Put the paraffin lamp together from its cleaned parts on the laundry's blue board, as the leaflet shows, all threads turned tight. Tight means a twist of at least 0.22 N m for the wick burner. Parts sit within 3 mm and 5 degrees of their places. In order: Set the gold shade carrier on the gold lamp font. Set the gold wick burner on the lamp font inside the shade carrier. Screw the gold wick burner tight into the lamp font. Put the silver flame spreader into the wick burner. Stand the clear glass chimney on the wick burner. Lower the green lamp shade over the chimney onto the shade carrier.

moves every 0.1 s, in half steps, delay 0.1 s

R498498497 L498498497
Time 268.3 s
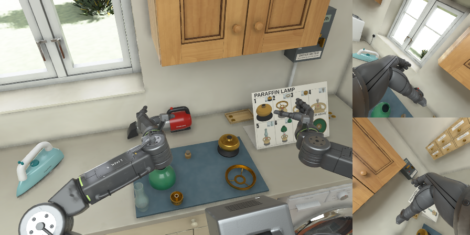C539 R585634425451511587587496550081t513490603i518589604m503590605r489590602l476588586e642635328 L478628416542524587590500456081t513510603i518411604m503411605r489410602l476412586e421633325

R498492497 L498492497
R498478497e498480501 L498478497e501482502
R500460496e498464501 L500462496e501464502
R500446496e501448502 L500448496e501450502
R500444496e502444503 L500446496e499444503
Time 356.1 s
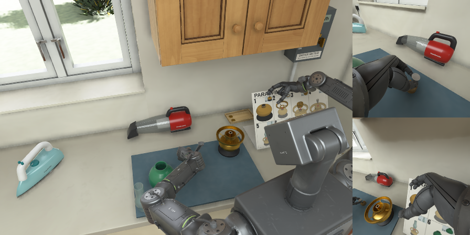C539 R604680504432571482475501597067t512500604i520579606m505579605r492534555l482533550e669655420 L502739480532566568591500458004t512471604i513448605m506463555r492466550l482467545e472697376

L556380510500518500500t502490497i501510497e495446528
L579376515500526500500m500499499e503440535
L595384518500536500500r500499499l500499499e511436540
L611408523500548500500t501489497i501511497e523448542
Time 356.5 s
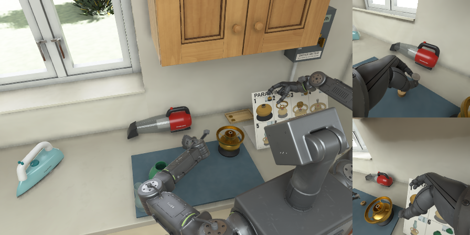C539 R604680504432571482475501597067t512500604i520579606m505579605r492534555l482533550e669655420 L511721482538566565586500449003t513471604i513448605m506462553r492466548l482466544e471689379

L622436526500556500500t501488496i502513496e532456542
L630464528500562500500t501487495i502514495r500499499e545466544
L636482530502564499500t502486495i503515495e555468545
L640492530502560499500
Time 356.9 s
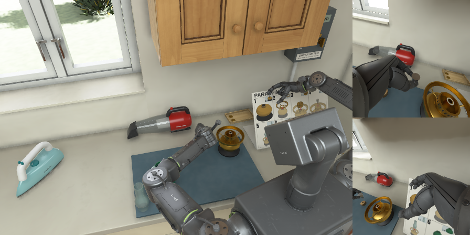C539 R604680504432571482475501597067t512500604i520579606m505579605r492534555l482533550e669655420 L530712486555566551568500427003t513471604i513448605m506462553r492464547l482465543e475682385

L635500528502554499500
L608512522502540499500
L576520513502526499500
L540520505502514499500
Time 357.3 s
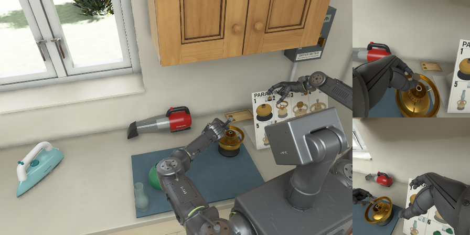C539 R605680504432571482475501597067t512500604i520579606m505579605r492534555l482533550e669655420 L551712490567566534546500411003t513471604i514448606m506462553r492464547l482465543e485678392

hold
hold
hold
hold
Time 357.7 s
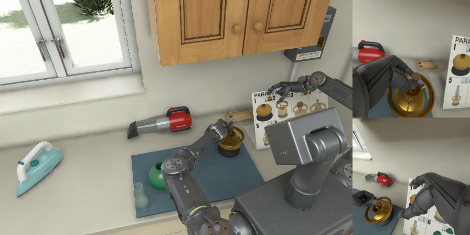C539 R604680504432571482475501597067t512500604i520579606m505579605r492534555l482533550e669655420 L554714491569566532542500409003t513471604i514448606m506462553r492464547l482465543e489679394

hold
hold
L498502497496500497500
L495506496495500496500
L495510496495500496500
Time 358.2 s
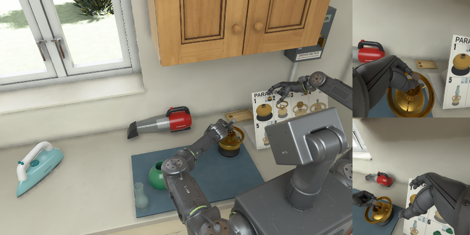C539 R604680504432571482475501597067t512500604i520579606m505579605r492534555l482533550e669655420 L554715491569566531542499409003t513471604i514448606m506462553r492464547l482465543e490679394

L495512496496500497500
L496512497
L498512497
L498512497
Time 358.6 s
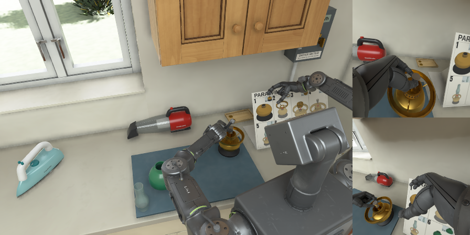C539 R604680504432571482475501597067t512500604i520579606m505579605r492534555l482533550e669655420 L553717491570565530542497409003t513471604i514448606m506462553r492464547l482465543e490680394

L500514496
L500514496t503486495
L500514496
L500512496
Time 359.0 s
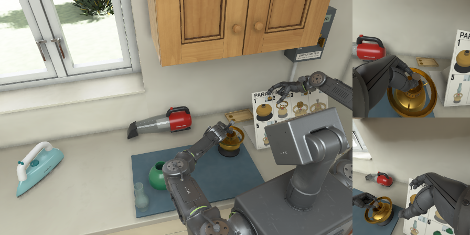C539 R604680504432571482475501597067t512500604i520579606m505579605r492534555l482533550e669655420 L554719491570565530542497409003t514471604i514448606m506462553r492464547l482465543e490681394

L500510496e506500503
L498506497
hold
hold
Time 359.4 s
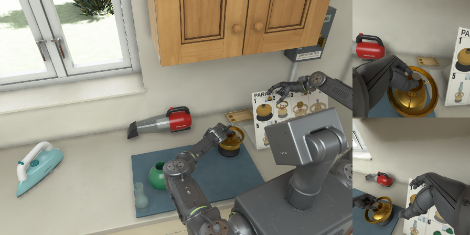C539 R604680504432571482475501597067t512500604i520579606m505579605r492534555l482533550e669656420 L553721491570565530542497409003t514471604i514448606m506462553r492464547l482465543e491682394

L500500496
hold
hold
Lt501490497i500510497
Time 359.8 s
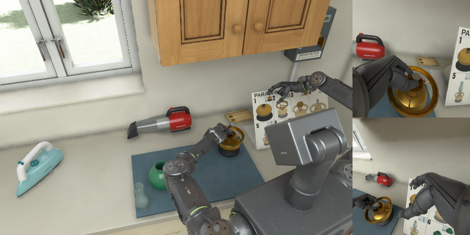C539 R604680504432571482475501597067t512500604i520579606m505579605r492534555l482533550e669656420 L553721491570565530542497409003t514471604i514448606m506462553r492464547l482465543e491682394

Lt500498499i500502499
Lt500501500i500499500
Lt500502500i501499500
Lt500502500i500498500
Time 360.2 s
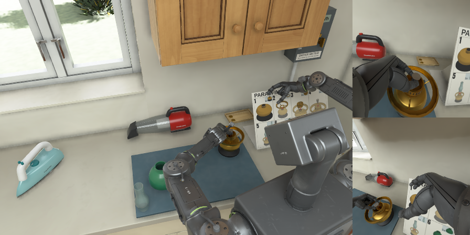C539 R604680504432571482475501597067t512500604i520579606m505579605r492534555l482533550e669656420 L553721491570565530542497409006t514473604i514446606m506462553r492464547l482465543e491682394

Lt500502500i500498500
Lt500507500i500493500m500501502r500500501l500500501
Lt499512500i499489500m500501505r500503503l500500503
Li499492500m500502506r500502505l500502504
Lm500501506r500501503l500501502
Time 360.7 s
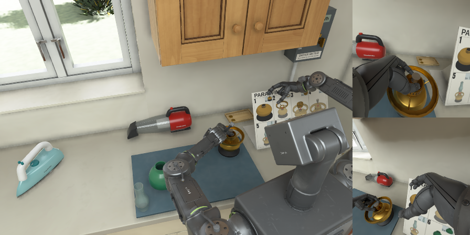C539 R604680504432571482475501597067t512500604i520579606m505579605r492534555l482533550e669656420 L554721491570565530542497409018t513481604i514438606m506463556r492466549l482465545e491682394

Lm500500504r500500502l501502503
Lm500500503r500500502l501501503
hold
Lr500500502
L494494494r500500502l500500501
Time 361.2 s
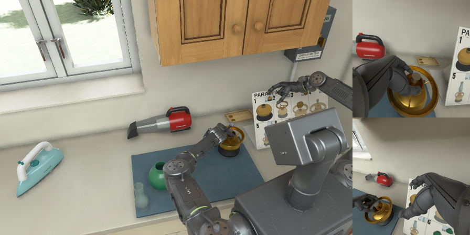C539 R604680504432571482475501597067t512500604i520579606m505579605r492534555l482533550e669656420 L554721491570565530542497409023t513486604i513436606m506464562r492466553l482467549e491682394

L480480488
L464464481r500500502
L450444473500498500500
L439428461500496500500
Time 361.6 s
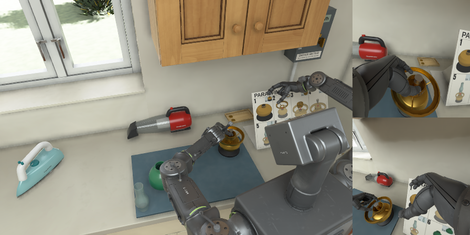C539 R605680504432571482475501597067t512500604i520579606m505579605r492534555l482533550e669656420 L551718489570565530542497409023t513486604i513436606m506464562r492466555l482467550e488681393

L423420444499492503500e412456462
L407422423499490503500e395458442
L389438406499488503500e384462423
L377456394499490503500
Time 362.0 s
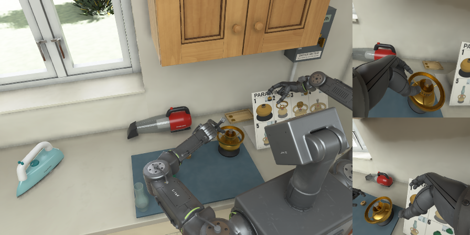C539 R604680504432571481475501597067t512500604i520579606m505579605r492534555l482533550e669656420 L539707482567566533546497411023t513486604i513436606m506464562r492466556l482467550e475675388

L369472387499492503500
R498498497 L368484386499492503500
L367490384499492503500e402482369
L367494384499494503500
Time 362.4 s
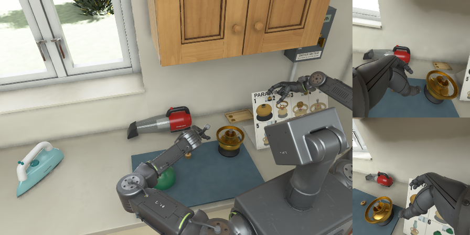C539 R604680504432571481475501597067t512500604i520579606m505579605r492534555l482533550e669655420 L519702465564567537551498414023t513486604i513436606m506464562r492466556l482467550e457673372

L367496384499494503500
L365496385498494501500
L365498385498494501500
L364500383498494501500e465468346
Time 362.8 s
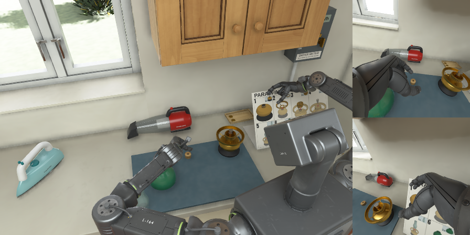C539 R604680504432571481475501597067t512500604i520579606m505579605r492534555l482533550e669656420 L498701449562568539554499416023t513486604i513436606m506464562r492466556l482467550e444670350

L365504385499494503500
L365506385499492503500
L365510385499492503500
L365514385499492503500
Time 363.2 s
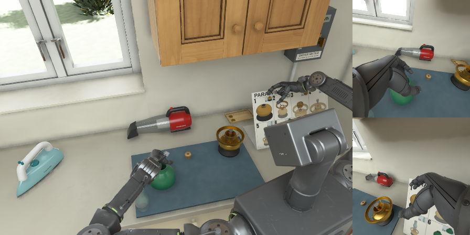C539 R604680504432571482475501597067t512500604i520579606m505579605r492534555l482533550e669656420 L477702431560569541557499418023t513486604i513436606m506464562r492466556l482467550e440666326

L368520386499492503500
L370530389499492503500
L375546393499490503500
L385568404499490503500
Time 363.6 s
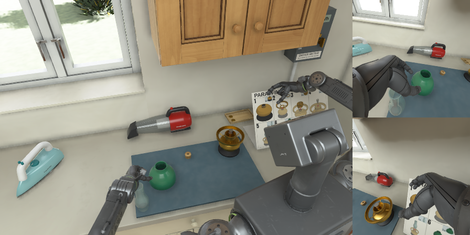C539 R604680504432571482475501597067t512500604i520579606m505579605r492534555l482533550e669656420 L457706415557570543561499421023t513486604i513436606m506464562r492466556l482467550e442663305

L409600422499490503500
L438622445497490504500
L468620472497492504500
L491596489
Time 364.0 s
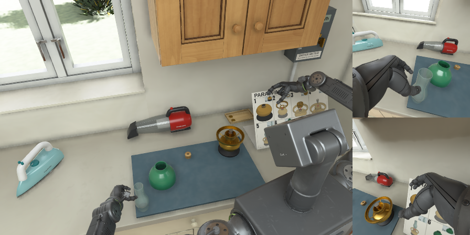C539 R604680504432571482475501597067t512500604i520579606m505579605r492534555l482533550e669656420 L443720403554570546565500424023t513486604i513436606m506464562r492466556l482467550e445663296

L502560499
hold
hold
L501502497
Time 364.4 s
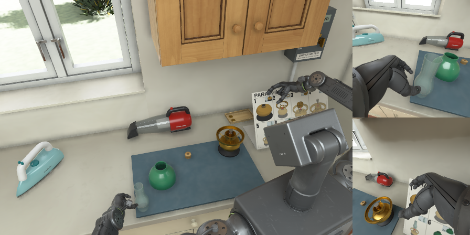C539 R604680504432571482475501597067t512500604i520579606m505579605r492534555l482533550e669656420 L443730403553571546566500425023t513486604i513436606m506464562r492466556l482467550e444665299

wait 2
Li500499500
Lt500504501i500495501m499500506
Lt500512501i503486501m498493523
Lt500520500i504480499m499470539
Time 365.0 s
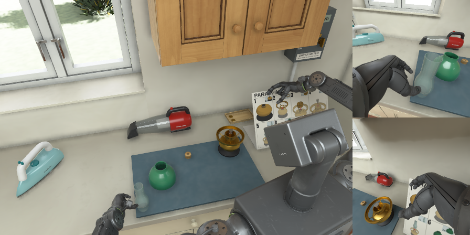C539 R604680504432571482475501597067t512500604i520579606m505579605r492534555l482533550e669656420 L443731403553571546566500425030t513490605i513430607m505464570r492466556l482467550e444665300

Lt500520498i505481497m500450535
Lt500514498i505488498m499459520
Lm502474504
Lm501488500
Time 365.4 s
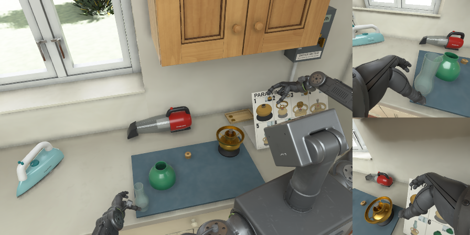C539 R604680504432571482475501597067t512500604i520579606m505579605r492534555l482533550e669656420 L443731403553571546566500425081t513509604i519411604m504419606r492466556l482467550e444665300

hold
L503502501t500497501i500507501m501504500
L511514508t500493501m500505500
L520526516501498502500
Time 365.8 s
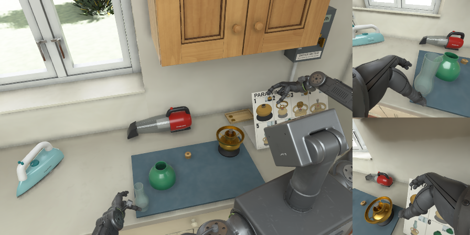C539 R604680504432571482475501597067t512500604i520579606m505579605r492534555l482533550e669656420 L443731403553571546566500425081t513509604i520415605m505414605r492466556l482467550e444665300

Re498496501 L529536523t500495501e492516534
L532540525t500499500m500501500e493528533
L532542525500498500500m500502500e498548526
L530536525
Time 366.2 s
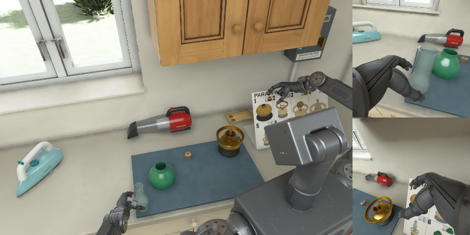C539 R604681504432571482475501597067t512500604i520579606m505579605r492534555l482533550e669655420 L446736407553571546566500425073t513503605i520418605m505416605r492466556l482467550e442667304

L521528518
hold
hold
L502500499
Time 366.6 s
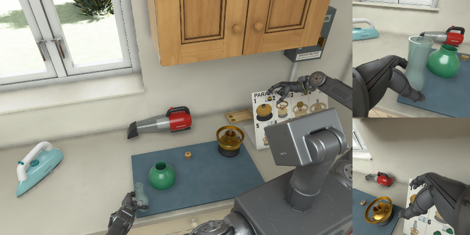C539 R604680504432571482475501597067t512500604i520579606m505579605r492534555l482533550e669655420 L450740410553571547567500425073t513503605i520418605m505418605r492466556l482467550e443673306

hold
hold
Lt500498500i500503500m500502500
Lt500495500i500506500m500505500
hold
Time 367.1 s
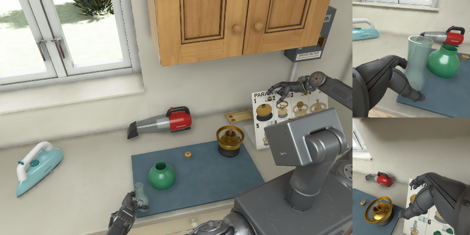C539 R604680504432571482475501597067t512500604i520579606m505579605r492534555l482533550e669655420 L450740410552571547567500425070t513502605i520419605m505419605r492466556l482467550e443673306

Lt500496500i500505500m500505500
Lt500496500i500506500m500505500
Lt500496500i500506500m500505500
Lt500496500i500501500m500505500
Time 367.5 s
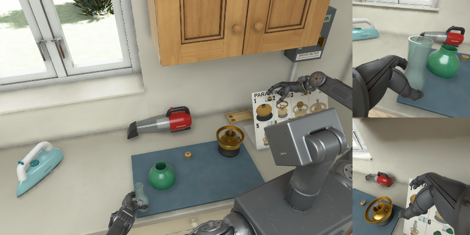C539 R604680504432571482475501597067t512500604i520579606m505579605r492534555l482533550e669655420 L450740410552571547567500425059t513497605i520426605m505425605r492466556l482467550e443673306

Lt500501500m500505500
Lt500496500i500503500m500502499
Lt500485500i500508500m500506499r500500498l500500499
Lt501475498i499512500m500509499l501500498
Lt501474497i499512499m500511498r500500497
Lt501475497i499514499m500513498l501500498
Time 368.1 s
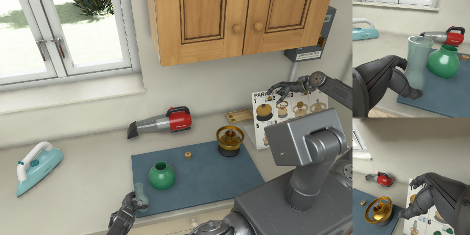C539 R604680504432571482475501597067t512500604i520579606m505579605r492534555l482533550e669655420 L450740410552571547567500425054t513495605i520428605m505427605r492466554l482467549e443673306

Lr500500498l500500498
L502498499r500500498l500500498
L506480503t502475497r500500498l500500498
L517456509
L537426525r500500498l500500498
L560406542499502498500
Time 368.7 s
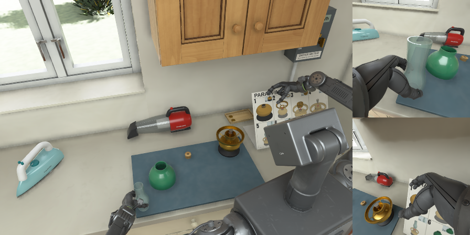C539 R604680504432571482475501597067t512500604i520579606m505579605r492534555l482533550e669655420 L450738410552571547567500426054t512494605i520428605m505428605r492467551l483467546e442673306

L579390559
L591384569497504499500r499499498l500499499
L598386574496502497500e489504568
L603392578496502497500e489508584
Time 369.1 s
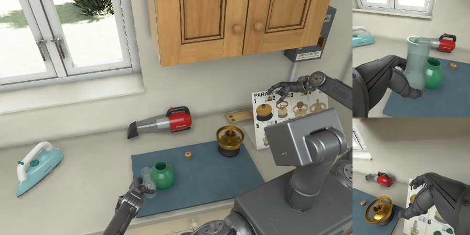C539 R604680504432571482475501597067t512500604i520579606m505579605r492534555l482533550e669655420 L460723418553571546566499425054t512494605i520428605m505428605r492467549l482467544e442671309

L608402584496502497500e493514607
L614416590498504497500e500516628
L620434593497504495500
L625448598497504495500
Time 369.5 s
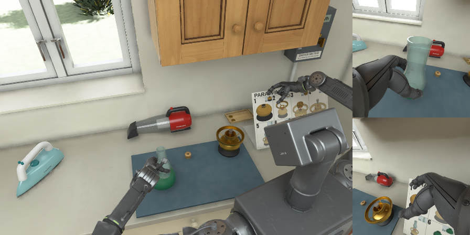C539 R604680504432571482475501597067t512500604i520579606m505579605r492534555l482533550e669655420 L477708431555572543565496424054t512494605i520429605m505428605r491466548l482466543e440673324

L629464600495504496500
L632476603495504496500
L632486603495504496500e562512658
L634492602494504494500
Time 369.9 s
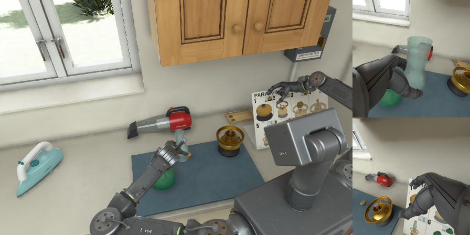C539 R604680504432571482475501597067t512500604i520579606m505579605r492534555l482533550e669655420 L496701447557571540563493423054t512494605i520429605m505428605r491466548l482466543e445677347

L634496602494504494500
L632498603t503475497i498514499m500512498r500499499l500499499
L632498603495502496500e610500629
L632500603495502496500e621494620
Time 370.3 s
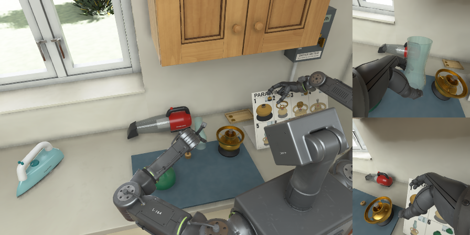C539 R604680504432571482475501597067t512500604i520579606m505579605r492534555l482533550e669655420 L517700463560571536561488422054t513494605i520429605m505428605r491466548l482466543e457678370

L631500601495502496500e629488609
L630500602498502497500e639488599
L628508598498502497500e646484586
L620520593e648476573
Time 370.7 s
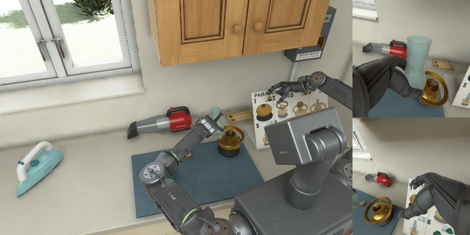C539 R604680504432571482475501597067t512500604i520579606m505579605r492534555l482533550e669655420 L538701480562571533560484421054t514495605i520429605m505428605r492465547l482465543e476676388

L588538568499500498500e615474551
L549556539e573486528
L515548515e534498511
L498532501
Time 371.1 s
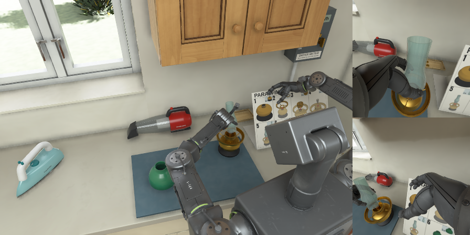C539 R605681504432571482475501597067t512500604i520579606m505579605r492534555l482533550e669655420 L554705492563571531559482421054t514495605i520429605m505428605r492465547l482465543e495673397

hold
hold
hold
hold
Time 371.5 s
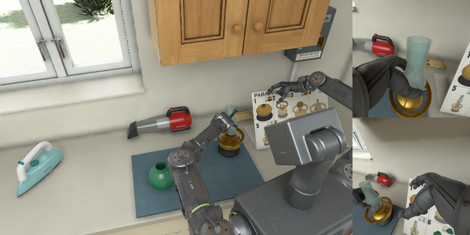C539 R604680504432571482475501597067t512500604i520579606m505579605r492534555l482533550e669655420 L554710492563570532559483421054t514495605i520429605m505428605r492465547l482465543e496673397

L498500497t501475497i499513499r500499500
L496502497501500502500
L495504498502500503500
L497508499
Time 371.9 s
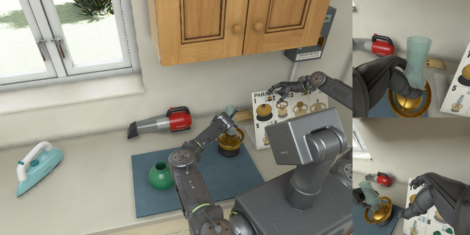C539 R605680504432571482475501597067t512500604i520579606m505579605r492534555l482533550e669655420 L554710493563571532559483421054t513495605i520428605m505428605r492464547l482465543e496674397

L499510498
L497508499
L496504500
L494502501
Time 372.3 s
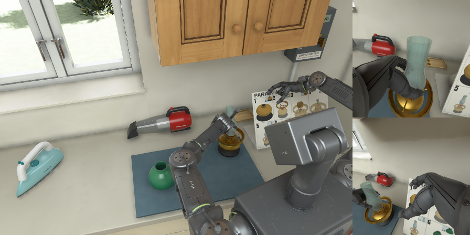C539 R604680504432571482475501597067t512500604i520579606m505579605r492534555l482533550e669655420 L554712493562571533559484421054t513495605i520429605m505428605r492464547l482465543e497674397

hold
L498502497505500504500
L502502492510500510500
L505506488517500514500
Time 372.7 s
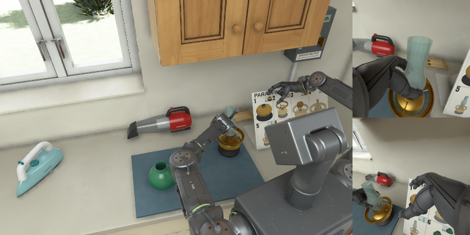C539 R604680504432571482475501597067t512500604i520579606m505579605r492534555l482533550e669655420 L553712494562571533559485421054t513495605i520429605m505428605r492464547l482465543e497675397

L506506485517500514500t500475496
L506508485516500512500
L505510488515500510500
L506510490513500507500
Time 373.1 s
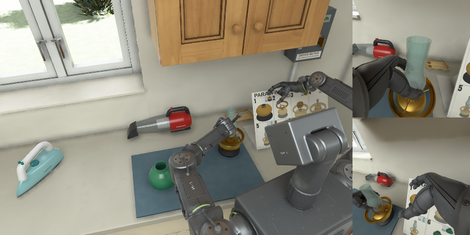C539 R604680504432571482475501597067t512500604i520579606m505579605r492534555l482533550e669655420 L554713492557573539560495420054t513495605i520429605m505428605r492464547l482465543e496676397

L502512492e505508502
L502514495e504502500
L500510496501500502500e508500502
hold
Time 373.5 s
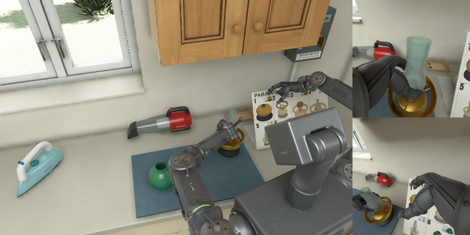C539 R604680504432571482475501597067t512500604i520579606m505579605r492534555l482533550e669655420 L555715492555572542560501420053t512494604i520429605m505428605r492464547l482465543e496678396

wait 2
Lt501480498i499511499m501510498
Lt500492500i500504500m500504500
Lt500501500i500499500m500499500
Lt500501500i500499500
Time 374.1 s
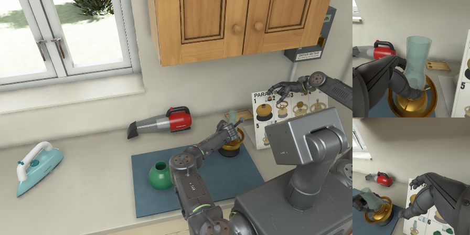C539 R604680504432571482475501597067t512500604i520579606m505579605r492534555l482533550e669655420 L555716492554573542560501420055t512495604i520428605m505427605r492464547l482465543e496677396

Lt500501500i500498500m500498500
Lt500502500i500498500m500498500
Lt500505500i500495500m500495500r500500501l500500501
Lt500507500i500492500m500493500r500500503l500501502
Lt500505500i500494500r500501503l501502503
Lr500502505l501501504
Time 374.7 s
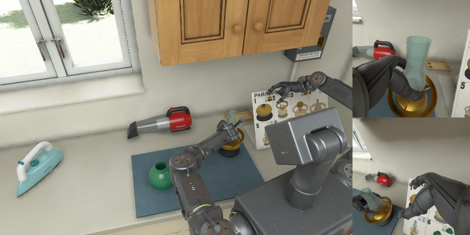C539 R604680504432571482475501597067t512500604i520579606m505579605r492534555l482533550e669655420 L555716492554573542560501420067t513501604i520422606m505422606r492464548l482465543e496677397

L497498495r500501504
L485492485r500500503l500500502
L468484472r500500502l500500501
L451476461r500500502l500500501
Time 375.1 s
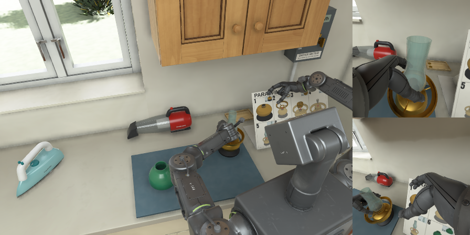C539 R604680504432571482475501597067t512500604i520579606m505579605r492534555l482533550e669655420 L554716491554573542560501420072t512504604i520419606m505419605r492466553l482467547e495677396

L440472453l500500501
L422478442502498499500l500500501e413490463
L406486433502494499500l500500501e401492450
L384498423501488497500l500500501e393500436
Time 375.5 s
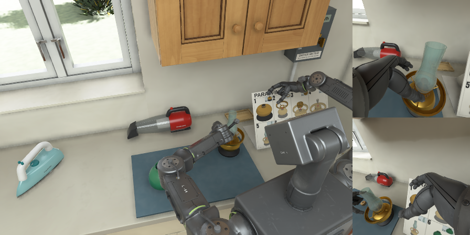C539 R604680504432571482475501597067t512500604i520579606m505579605r492534555l482533550e669655420 L546713485554572543561502420072t512504604i520419606m505418605r492466555l482467549e485677392

L368506415501482497500e389506420
L358514409501478497500e392512409
L355516407501474497500e400512402
L353518408501470497500e409510397
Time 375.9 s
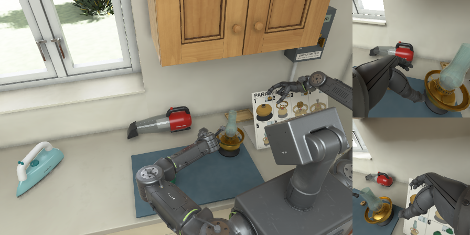C539 R604680504432571482475501597067t512500604i520579606m505579605r492534555l482533550e669655420 L527713474551571548567502426072t512504604i520419606m505418605r492466555l482467549e467677381

L353518408501468497500e418510393
L353520408501468497500e426508388
L353518408501468497500e433504384
L353518408501468497500e441498382
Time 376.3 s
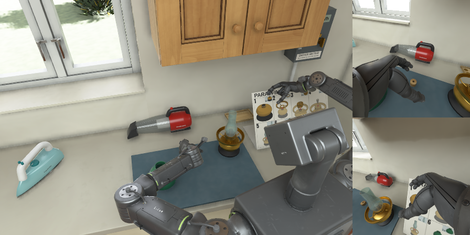C539 R604680504432571482475501597067t512500604i520579606m505579605r492534555l482533550e669655420 L505716460544570556578501437072t512504604i520419606m505418605r492466555l482467549e453679365

L353518408502470499500e449494380
L354520410502472499500e457492377
L361520415502476499500e466486384
L389526436502482499500
